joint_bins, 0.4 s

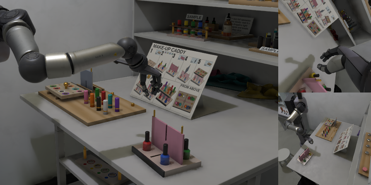R joints 119 134 76 101 -105 -60 -7, 247 -600 952, 4 -5 -100, 90 -44 6, 16, tips 13 25 104, 20 54 105, 6 54 105, -8 34 55. Torso joints 797. Base. Camera -838 -1145 1327, 84 46 -30, 48 -88 2

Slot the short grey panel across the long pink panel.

124 109 114 176 95 120 203 56 128 128 128 128 128 128 128 128 128 128 128 128 128 128 128 128
